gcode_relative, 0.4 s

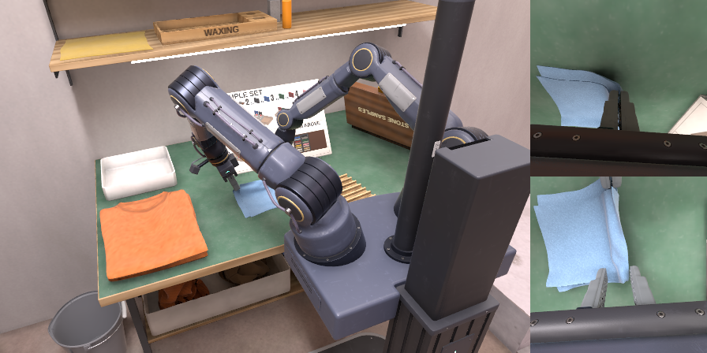R 529 114 867, 0 35 -94, 100 1 0, 30. L 528 238 869, 1 -34 -94, 100 1 0, 2. Base. Camera -533 509 1614, 79 -28 -55, -36 -93 -4

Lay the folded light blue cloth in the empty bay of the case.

T1 G91 G1 X0.0 Y22.4 Z-12.4 A-4.7 B-0.3 C0.0 S29.6
T2 G91 G1 X-0.2 Y0.5 Z-1.1 A-5.3 B-0.5 C-0.5 S0.0
